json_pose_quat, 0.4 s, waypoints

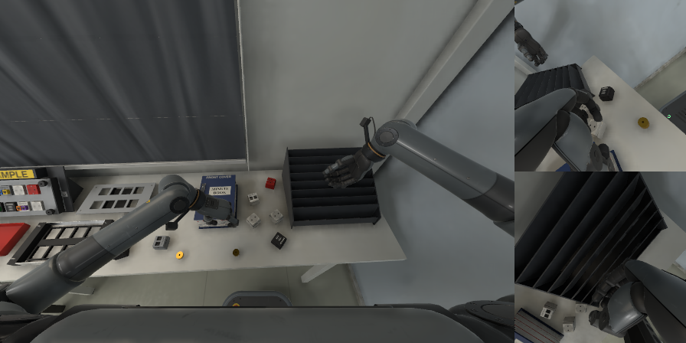R 500 -250 253, -3 87 -50, 2 -50 -87, 13, tips 17 32 123, 25 62 125, 6 61 125, -14 62 121. L 372 120 135, -1 -3 -100, -1 100 -3, 21, tips 17 -20 108, 26 -72 109, 6 -44 75, -13 -40 66. Base. Head 0 50. Camera 126 0 722, 64 0 -77, 0 -100 0
{"right": {"position": [0.500, -0.250, 0.253], "rotation": [0.502, -0.865, -0.015, 0.009], "gripper": 0.013, "thumb": [0.017, 0.032, 0.123], "index": [0.025, 0.062, 0.125], "middle": [0.006, 0.061, 0.125], "ring": [-0.014, 0.062, 0.121]}, "left": {"position": [0.372, 0.120, 0.135], "rotation": [0.006, 0.005, -1.000, 0.013], "gripper": 0.021, "thumb": [0.017, -0.020, 0.108], "index": [0.026, -0.072, 0.109], "middle": [0.006, -0.044, 0.075], "ring": [-0.013, -0.040, 0.066]}, "base": [0.000, 0.000, 0.000], "head": [-0.002, 0.880]}

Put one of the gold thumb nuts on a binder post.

{"right": {"rotation": [0.502, -0.865, -0.015, 0.008], "gripper": 0.014, "index": [0.024, 0.062, 0.125]}, "left": {"position": [0.318, 0.081, 0.061], "rotation": [0.002, -0.039, -0.999, 0.006]}}
